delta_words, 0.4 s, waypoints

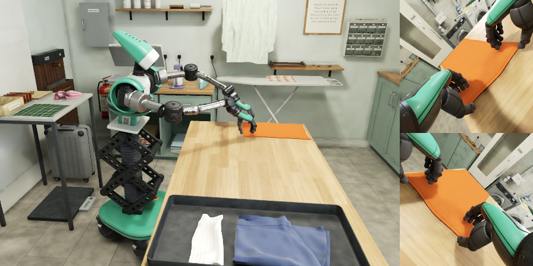R 274 705 1826, 10 100 1, 98 -10 18, 42, tips 15 18 125, 21 75 126, 4 76 125, -13 76 121, -28 77 109. L 288 707 2005, 9 99 -3, -91 10 41, 42, tips 15 -18 124, 21 -75 125, 4 -75 125, -13 -76 122, -28 -78 109. Base. Camera 879, 0 37 93, 100 0 0

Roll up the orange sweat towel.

R right 1 down 4 open 1t500500500l500500500 L down 3 tipaway 0 open 1t500500500m500500500l500500500 B500500500
